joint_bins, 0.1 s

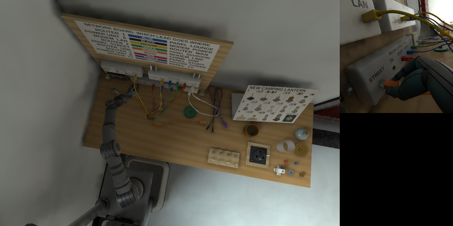R joints -31 67 -11 59 102 -53 6, 711 126 75, 87 1 -49, 7 -99 10, 5, tips 13 27 105, 13 51 106, 6 38 52. Torso joints 505. Base. Camera 322 -166 1356, 19 2 -98, 18 -98 1

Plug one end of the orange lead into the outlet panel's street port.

128 128 128 128 128 128 128 0 128 128 128 128 128 128 128 128 128 128 128 128 128
